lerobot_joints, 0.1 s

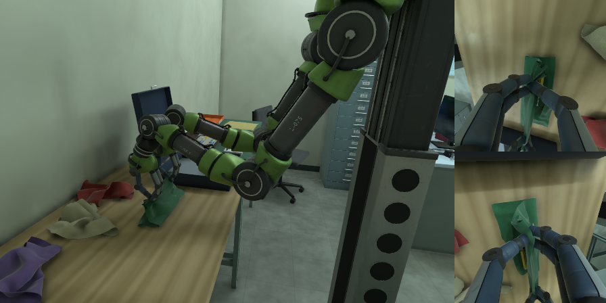R joints -13 21 90 -6 -84 -167, 591 -103 919, -22 1 -98, -98 0 22, 0, tips 0 -6 145, 12 5 145, -12 4 146. L joints -18 22 88 -8 -84 -163, 590 64 919, -22 -1 -98, 98 0 -22, 0, tips 0 6 145, 12 -6 146, -12 -6 146. Torso joints 663. Base. Camera 219 847 1356, 15 -94 -31, -98 -18 5
{"right_j1.pos": -13.3, "right_j2.pos": 20.6, "right_j3.pos": 90.3, "right_j4.pos": -5.6, "right_j5.pos": -83.8, "right_j6.pos": -167.3, "right_grip.pos": 0, "right_thumb_x.pos": 0.0, "right_thumb_y.pos": -5.7, "right_thumb_z.pos": 144.8, "right_index_x.pos": 11.5, "right_index_y.pos": 5.0, "right_index_z.pos": 145.4, "right_middle_x.pos": -11.5, "right_middle_y.pos": 4.3, "right_middle_z.pos": 145.9, "left_j1.pos": -17.6, "left_j2.pos": 22.1, "left_j3.pos": 88.0, "left_j4.pos": -7.6, "left_j5.pos": -83.6, "left_j6.pos": -163.0, "left_grip.pos": 0, "left_thumb_x.pos": 0.0, "left_thumb_y.pos": 5.9, "left_thumb_z.pos": 145.1, "left_index_x.pos": 11.5, "left_index_y.pos": -6.4, "left_index_z.pos": 146.0, "left_middle_x.pos": -11.5, "left_middle_y.pos": -6.1, "left_middle_z.pos": 146.3, "t1.pos": 663.0, "forward.pos": 0.0, "left.pos": 0.0, "turn_left.pos": 0.0}

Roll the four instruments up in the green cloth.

{"right_j1.pos": -12.9, "right_j2.pos": 22.6, "right_j3.pos": 84.3, "right_j4.pos": -5.5, "right_j5.pos": -79.6, "right_j6.pos": -167.3, "right_grip.pos": 0, "right_thumb_x.pos": 0.0, "right_thumb_y.pos": 22.5, "right_thumb_z.pos": 126.0, "right_index_x.pos": 11.5, "right_index_y.pos": -16.7, "right_index_z.pos": 133.3, "right_middle_x.pos": -11.5, "right_middle_y.pos": -17.9, "right_middle_z.pos": 133.2, "left_j1.pos": -16.9, "left_j2.pos": 24.2, "left_j3.pos": 81.9, "left_j4.pos": -7.4, "left_j5.pos": -79.4, "left_j6.pos": -163.0, "left_grip.pos": 0, "left_thumb_x.pos": 0.0, "left_thumb_y.pos": -23.1, "left_thumb_z.pos": 126.0, "left_index_x.pos": 11.5, "left_index_y.pos": 16.7, "left_index_z.pos": 132.9, "left_middle_x.pos": -11.5, "left_middle_y.pos": 18.0, "left_middle_z.pos": 132.9, "t1.pos": 663.0, "forward.pos": -0.1, "left.pos": -0.1, "turn_left.pos": 0.0}
